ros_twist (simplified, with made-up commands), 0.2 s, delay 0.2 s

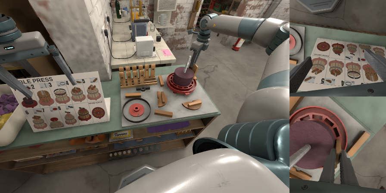R 579 -634 165, 0 0 -100, 24 -97 0, 11. L 520 143 334, 0 0 -100, 0 100 0, 128. Base. Camera 125 -36 609, 58 -28 -76, -44 -90 0

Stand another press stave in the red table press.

right_twist: {linear: {x: 0.000, y: 0.000, z: 0.000}, angular: {x: 0.00, y: 0.00, z: 0.00}}
right_gripper: {position: 0.033}
left_twist: {linear: {x: 0.000, y: 0.000, z: 0.000}, angular: {x: 0.00, y: 0.00, z: 0.00}}
left_gripper: {position: 0.128}
cmd_vel: {linear: {x: 0.000, y: 0.000}, angular: {z: 0.00}}
